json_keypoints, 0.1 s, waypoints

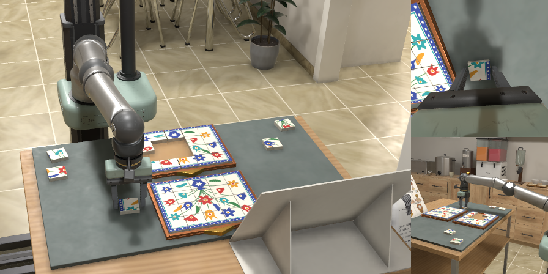R 766 -20 32, 0 -1 -100, -9 -100 1, 58. Base. Camera 2056 -270 1069, -80 27 -54, 30 95 5
{"arm": {"points": [766.0, -19.7, 151.9, 769.7, 18.4, 31.7, 762.5, -59.3, 32.1]}, "base": [0.0, 0.0, 0.000]}

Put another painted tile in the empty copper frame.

{"arm": {"points": [766.7, -20.6, 151.6, 769.0, 7.9, 31.5, 763.5, -49.9, 31.7]}, "base": [0.0, -0.3, 0.000]}
